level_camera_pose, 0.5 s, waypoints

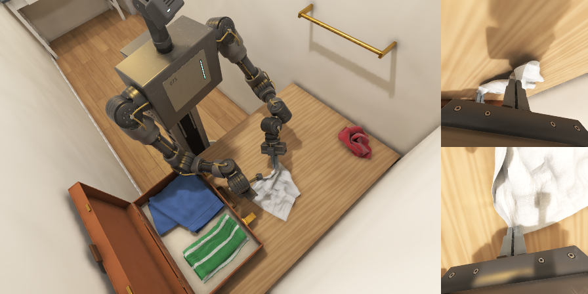R -15 1123 361, 19 98 10, 65 -5 -76, 2. L 118 1084 480, 7 79 -61, 90 -31 -29, 2. Base. Camera 1927, -12 87 48, 99 14 0
R496781340519598510565495424002 L530771370507579439590469471002 B500500500

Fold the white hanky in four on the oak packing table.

R498768338533594492560473425001 L533763369513578439575452454000
